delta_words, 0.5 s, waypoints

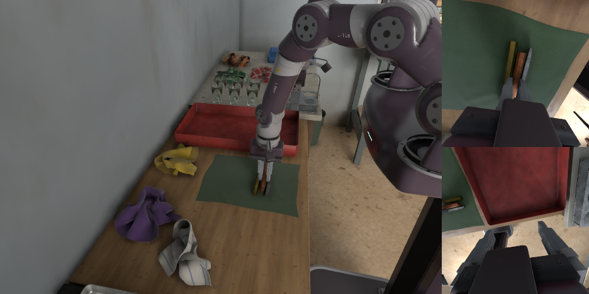R 257 468 1013, 0 100 0, 26 0 97, 94. L 129 613 771, 0 100 1, 97 0 -23, 14. Base. Camera 1419, -1 55 84, 100 2 0

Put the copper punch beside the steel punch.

R right 0 tipaway 0 L right 0 ccw 1 open 15 B500500500
